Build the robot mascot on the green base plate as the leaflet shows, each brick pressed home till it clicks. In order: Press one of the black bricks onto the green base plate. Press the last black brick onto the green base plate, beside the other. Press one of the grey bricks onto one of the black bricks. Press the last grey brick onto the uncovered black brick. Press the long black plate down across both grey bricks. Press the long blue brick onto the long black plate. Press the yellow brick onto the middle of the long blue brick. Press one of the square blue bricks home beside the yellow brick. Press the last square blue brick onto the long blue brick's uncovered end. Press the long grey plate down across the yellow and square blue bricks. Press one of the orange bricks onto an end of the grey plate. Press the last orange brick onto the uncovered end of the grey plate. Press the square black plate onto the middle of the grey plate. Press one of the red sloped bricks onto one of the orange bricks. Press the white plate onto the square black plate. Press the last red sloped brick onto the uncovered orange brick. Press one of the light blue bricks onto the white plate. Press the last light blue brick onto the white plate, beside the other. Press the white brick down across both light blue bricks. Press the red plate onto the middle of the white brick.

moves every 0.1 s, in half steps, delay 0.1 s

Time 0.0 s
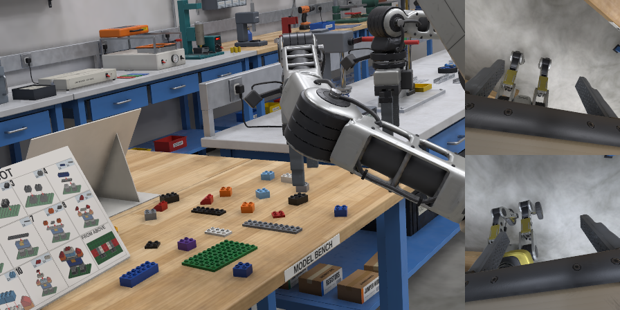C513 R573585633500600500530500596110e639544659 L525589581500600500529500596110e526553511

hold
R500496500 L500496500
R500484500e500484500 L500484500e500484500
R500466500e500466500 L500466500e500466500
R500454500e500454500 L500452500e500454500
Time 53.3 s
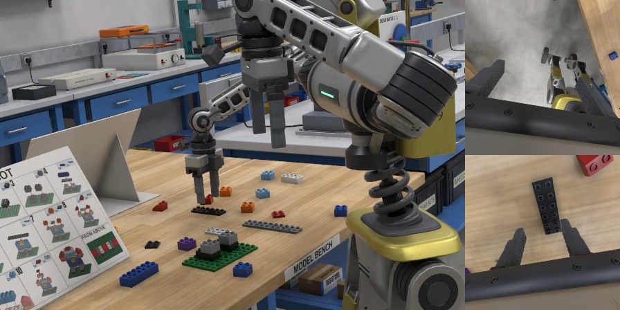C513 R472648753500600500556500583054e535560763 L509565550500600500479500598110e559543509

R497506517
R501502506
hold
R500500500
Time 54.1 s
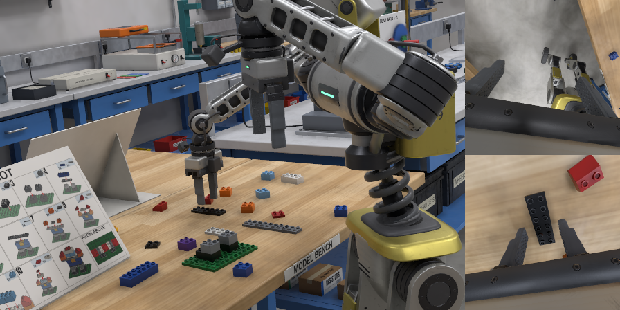C513 R471650757500600500556500583048e534561762 L509565550500600500479500598110e559543509

R501534502
R501530502
R500522500500498500503
hold
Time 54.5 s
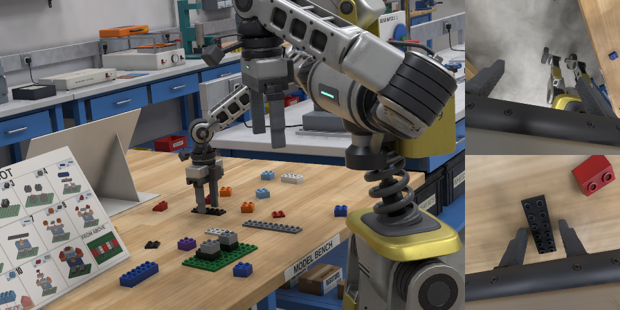C513 R471656757500600500556500583048e532562762 L509565550500600500479500598110e559543509

R500504500500500500500
R500500500500500500495
R500500500500500500460
R500500500500500500460
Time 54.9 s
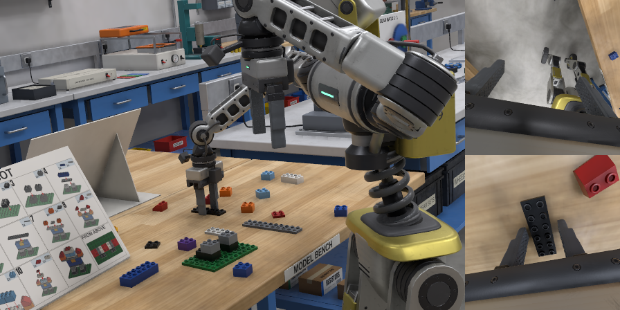C513 R471657757500600500555500583031e531563762 L509565550500600500479500598110e559543509

R500500500500500500490
R500500500500500500490
R500500500500500500490
hold
R500492500
R500476500
R501458493500506500500
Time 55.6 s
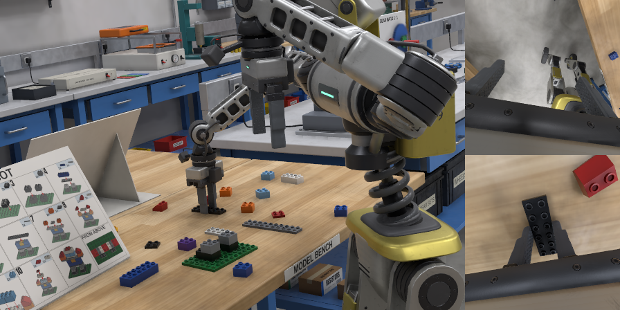C513 R471655757500600500555500583030e532562762 L509565550500600500479500598110e559543509

R501444479500514500500
R501442462500522500500
R504454449500532500500
R507468441500538500500
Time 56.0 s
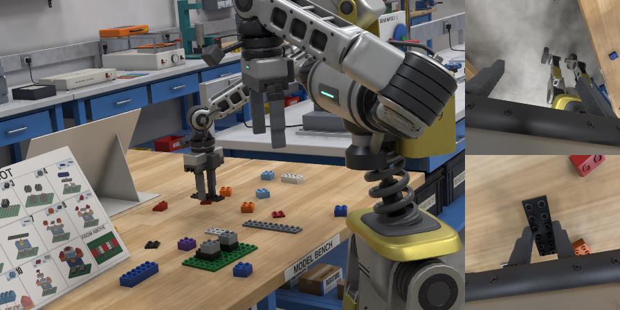C513 R472644750500600501568500574030e536559763 L509565550500600500479500598110e559543509

R505476437498538501500
R504478436498538501500
R506478435499538498500
R506480435499540498500
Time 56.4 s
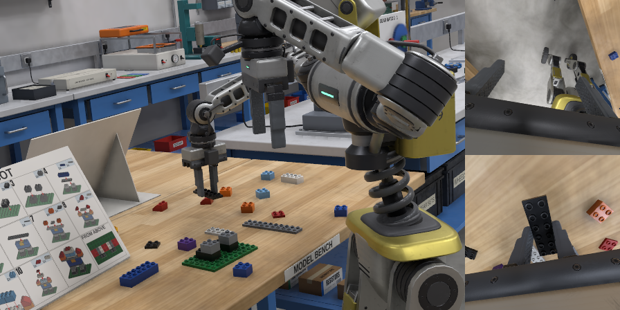C513 R473639736500600500586500552030e535560762 L509565550500600500479500598110e559543509

R506482435500540500500
R508482429500538500500
R508480425500538500500
R510480420500540500500
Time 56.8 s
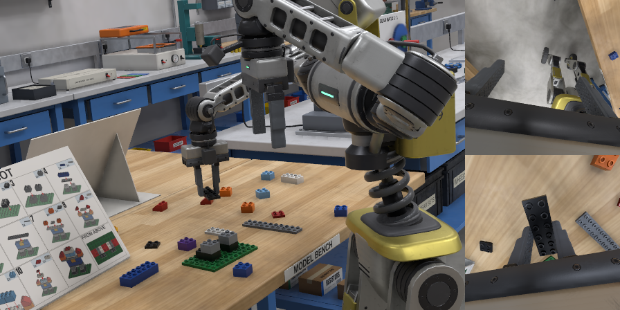C513 R474634721500600501597500525030e531561762 L509565550500600500479500598110e559543509

R513484412497540499500
R513490409497540499500
R513498412500540500500
R511506417500538500500e438520477
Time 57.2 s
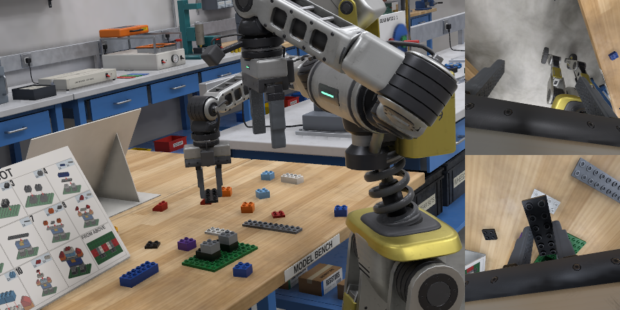C513 R477632703500600500600500496030e521566759 L509565550500600500479500598110e559543509

R510510424500538500500
R506510430500540500500
R509512431499540498500
R507514432498538501500
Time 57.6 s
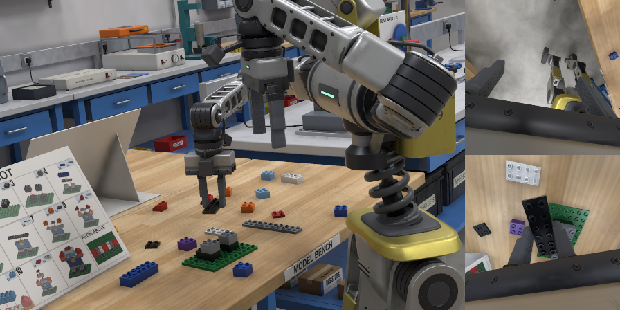C513 R479634687500600500595500468030e508571752 L509565550500600500479500598110e559543509

R508516434498538501500
R507520437500538500500
R506526439500538500500
R504528454500530500500
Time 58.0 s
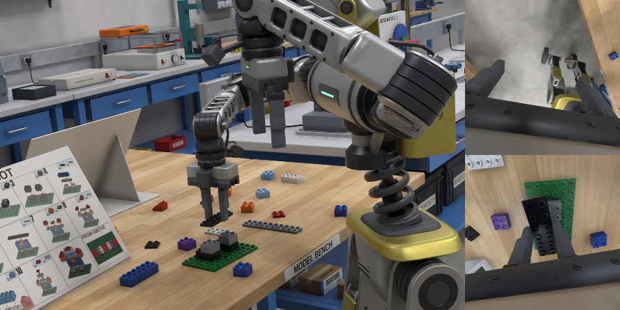C513 R480639673500600500583500444030e497577743 L509565550500600500479500598110e559543509

R503528474498516501500
R501524493498506501500
R500514500500502500500
R500506500
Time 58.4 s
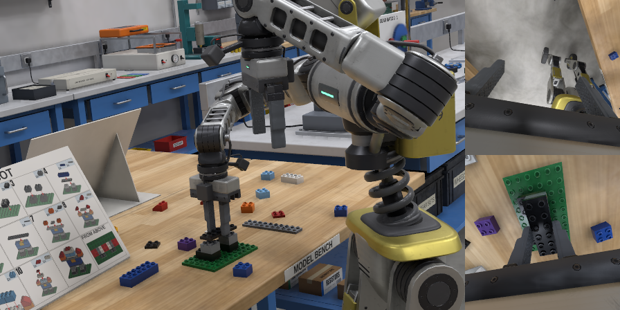C513 R481643670500600500578500437030e495580740 L509565550500600500479500598110e559543509

hold
R500500500
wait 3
R499502498
R499504498
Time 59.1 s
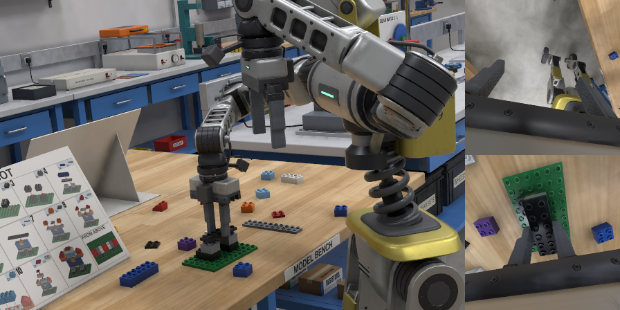C513 R481644670500600500578500437030e495580740 L509565550500600500479500598110e559543509

R500506500
R500506500
R500506500
R500506500
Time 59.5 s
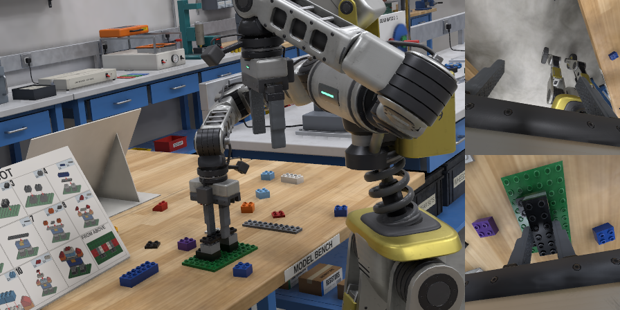C513 R480645670500600500578500437030e495581740 L509565550500600500479500598110e559543509

R500510500
R500518500
R500526500
R500526500
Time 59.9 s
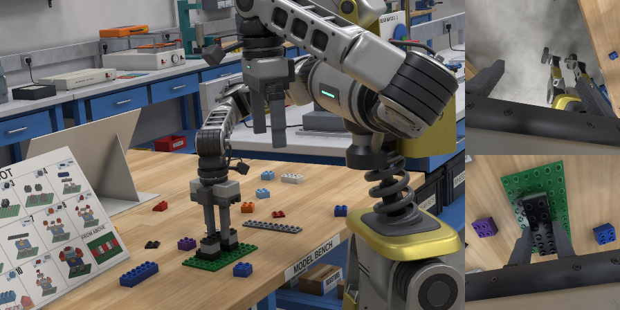C513 R480646670500600500578500437030e495581740 L509565550500600500479500598110e559543509

hold
hold
R500512500
R500502500499500498523
R500500500
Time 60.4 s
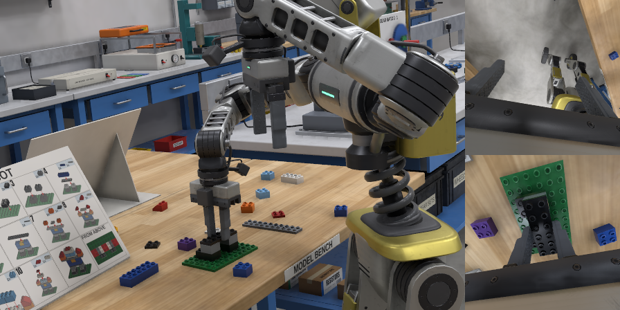C513 R480646670500600500578500437032e495581740 L509566550500600500479500598110e559543509

hold
hold
R500498500
R500486500
R497472499
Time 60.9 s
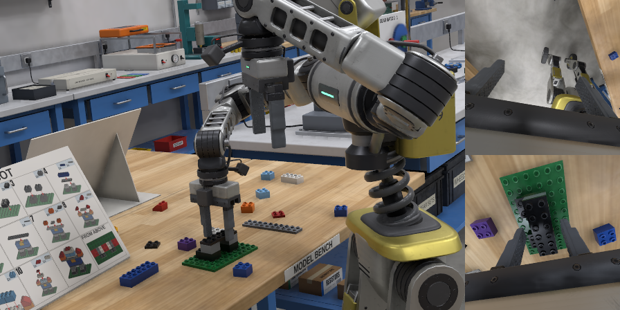C513 R480646670500600500578500437053e495581740 L509565550500600500479500598110e559543509

R485456492
R469448482500498500500
R441466466500496500500e463484465
R420494454502494499500e453498445
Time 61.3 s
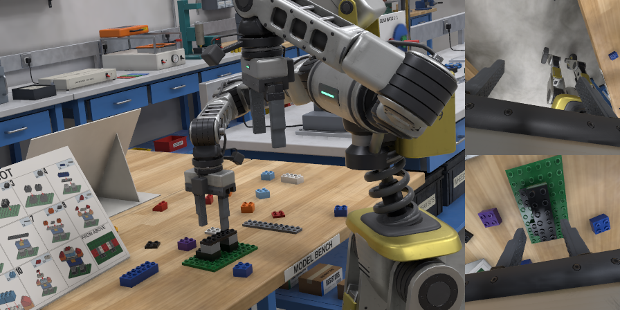C513 R477637668500600499578500438053e493579738 L509565550500600500479500598110e559543509

R409514451502494499500e454510433
R409520451500494500500e460514433
R410528453499492503500e465512433
R411534454499492503500
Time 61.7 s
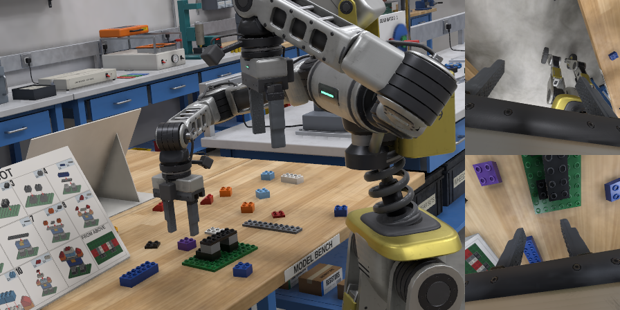C513 R459638658501600500581499441053e484579725 L509565550500600500479500598110e559543509

R416540456499494503500
R426540463501494502500
R445532474501494502500
R465520484
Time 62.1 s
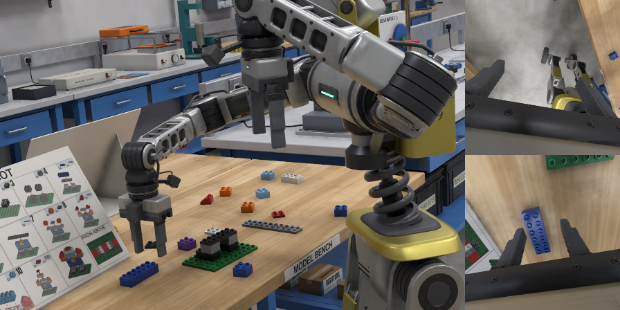C513 R440647648501600501584500446053e477583708 L509565550500600500479500598110e559543509

R483512493
hold
hold
hold
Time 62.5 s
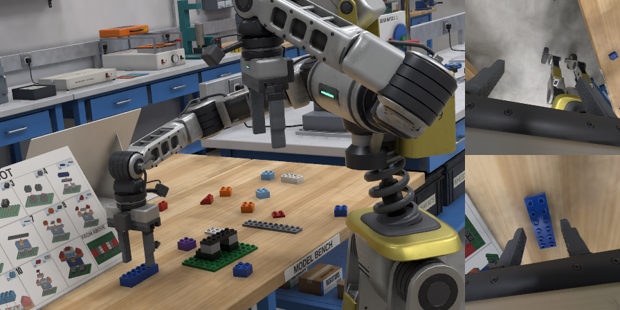C513 R437649647500600500584500447053e477583705 L509565550500600500479500598110e559543509

R500514500500500500493
R499528498500500500492
R499534498
R498530501
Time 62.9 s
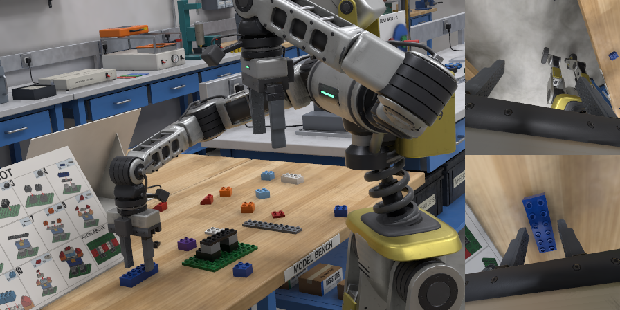C513 R437653646500600500585500447045e477585704 L509565550500600500479500598110e559543509

R500518500
hold
hold
R500500500498500501460
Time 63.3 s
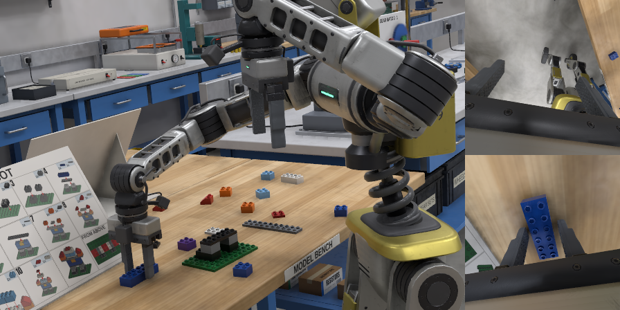C513 R437656647500600500585500447045e477586704 L509565550500600500479500598110e559543509

R500500500500500500460
R500500500500500500460
R500500500500500500490
R500500500500500500490
R500500500500500500490
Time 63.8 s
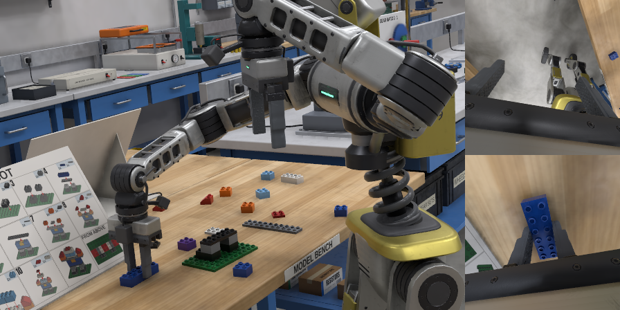C513 R437656647500600500585500447030e477586704 L509565550500600500479500598110e559543509

R500498500
R500484500
R501466502
R512444507
R530432516500502500500
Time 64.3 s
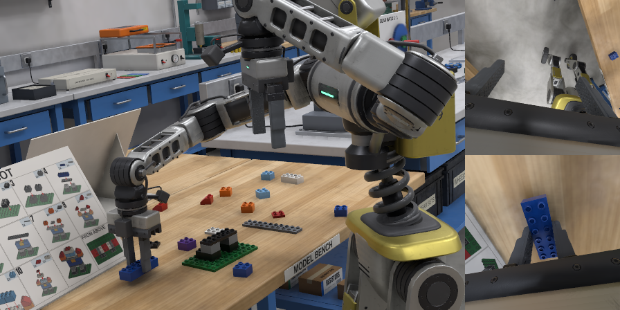C513 R438649647500600500585500447030e477583707 L509565550500600500479500598110e559543509

R557436530500504500500
R580450541501506497500
R593464548501508497500
R596474551501508497500
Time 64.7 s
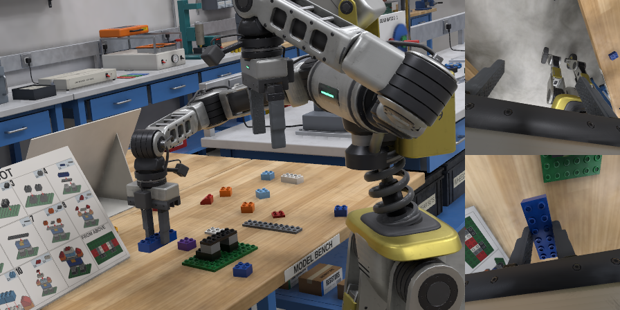C513 R453637655499600500582501443030e481579721 L509565550500600500479500598110e559543509

R598484555501508497500
R600494554499508498500
R596506551499506498500
R584516544501506497500
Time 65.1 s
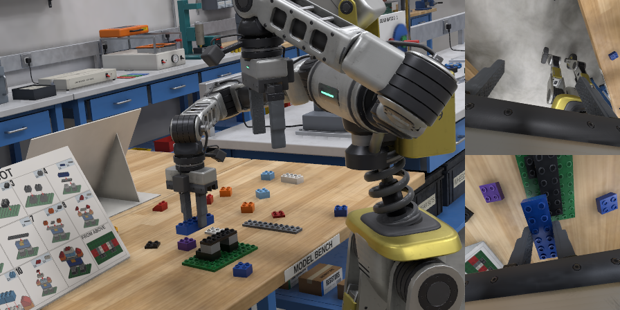C513 R471635665499600500579500439030e488578733 L509565550500600500479500598110e559543509

R553524527
R524528513
R506520504500500500500
R500510500
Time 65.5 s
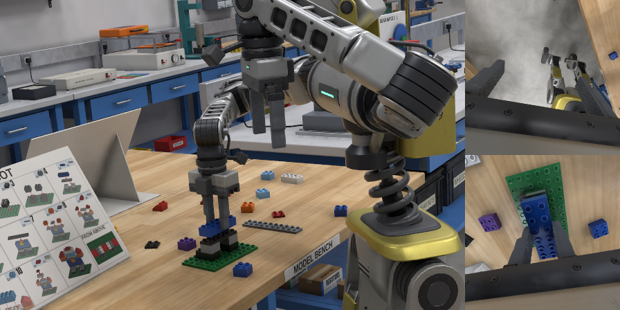C513 R481640670500600500578500437030e495579740 L509565550500600500479500598110e559543509

hold
hold
hold
R500504500
R500506500
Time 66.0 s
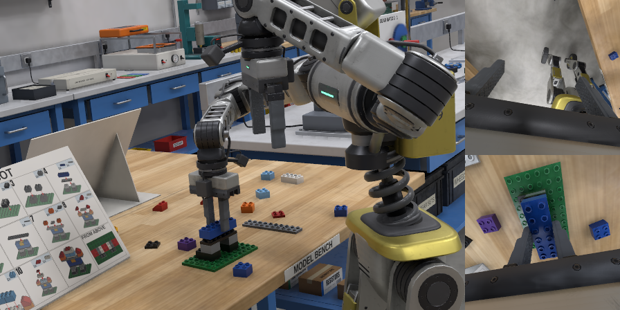C513 R480641670500600500578500437030e495579740 L509565550500600500479500598110e559543509

R500508500
R500506500
R501506502
R501510502
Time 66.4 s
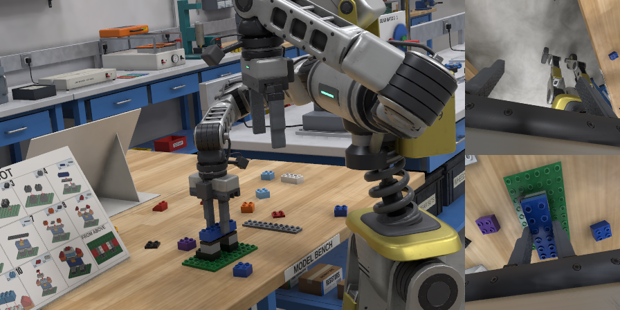C513 R480642670500600500578500437030e495580740 L509565550500600500479500598110e559543509

R501522502
R501534502
R501536502
hold
